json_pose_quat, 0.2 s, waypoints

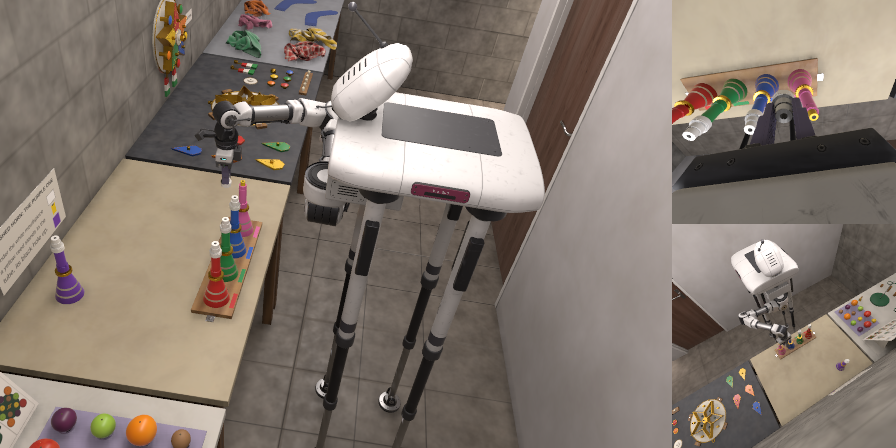R 568 -163 264, 0 0 -100, 9 -100 0, 23. Base. Camera 197 1242 1301, 0 -77 -63, -99 -10 12
{"arm": {"position": [0.568, -0.163, 0.264], "rotation": [0.000, 0.999, 0.047, 0.001], "gripper": 0.023}, "base": [0.000, 0.000, 0.000]}

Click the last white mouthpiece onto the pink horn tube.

{"arm": {"position": [0.548, -0.208, 0.274], "rotation": [0.003, 0.999, 0.045, 0.000], "gripper": 0.000}}
